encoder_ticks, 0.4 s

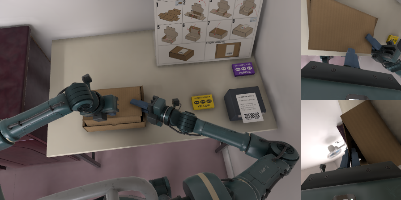R joints 20 63 -48 122 -150 6 -50, 455 -129 876, 66 72 -20, -32 3 -95, 7. L joints 89 18 -84 100 89 -79 69, 426 -45 928, 6 -29 -96, -22 -94 27, 0. Torso joints 327. Base. Camera 116 -96 1709, 37 -10 -92, -30 -95 -1
2273,2761,1500,3441,338,2118,1480,7,3059,2256,1090,3184,3061,1155,2836,0,327,0,0,2048

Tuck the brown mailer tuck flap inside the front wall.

2282,2766,1487,3440,343,2119,1480,4,3040,2252,1079,3134,3064,1153,2792,0,327,0,0,2048
